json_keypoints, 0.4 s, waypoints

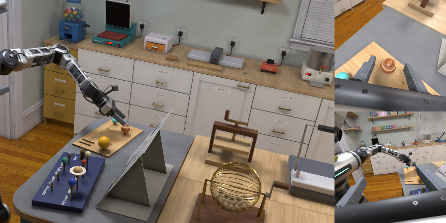R 372 -97 1257, -26 96 -7, 95 27 13, 110. L 465 551 970, 61 47 -64, 61 -79 0, 63. Camera 1536 -968 1826, -45 81 -39, 84 53 13
{"right": {"points": [403.5, -212.4, 1265.8, 310.2, -114.3, 1249.0, 434.3, -79.5, 1265.8]}, "left": {"points": [392.1, 494.5, 1046.9, 490.1, 518.4, 970.0, 439.4, 583.5, 969.8]}}

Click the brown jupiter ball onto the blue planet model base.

{"left": {"points": [406.9, 503.7, 998.2, 504.8, 528.6, 921.3, 453.4, 593.3, 921.3]}}
